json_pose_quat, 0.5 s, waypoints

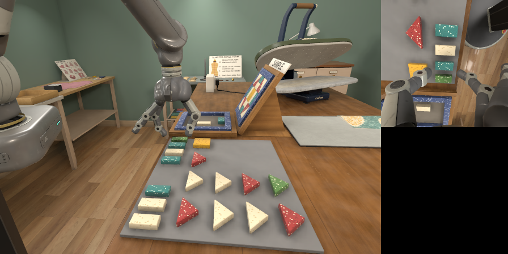R 508 46 72, 1 0 -100, -91 41 -1, 59, tips 0 -42 176, 30 124 157, 0 40 178, -30 124 157. Base. Camera 365 -609 340, 26 89 -36, 95 -30 -4
{"arm": {"position": [0.508, 0.046, 0.072], "rotation": [0.003, -0.541, 0.841, -0.001], "gripper": 0.059, "thumb": [0.000, -0.042, 0.176], "index": [0.030, 0.124, 0.157], "middle": [0.000, 0.040, 0.178], "ring": [-0.030, 0.124, 0.157]}, "base": [0.000, 0.000, 0.000]}

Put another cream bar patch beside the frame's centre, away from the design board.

{"arm": {"position": [0.498, 0.025, 0.074], "rotation": [0.002, -0.541, 0.841, 0.000], "gripper": 0.060, "index": [0.030, 0.124, 0.158], "middle": [0.000, 0.041, 0.178], "ring": [-0.030, 0.124, 0.158]}}
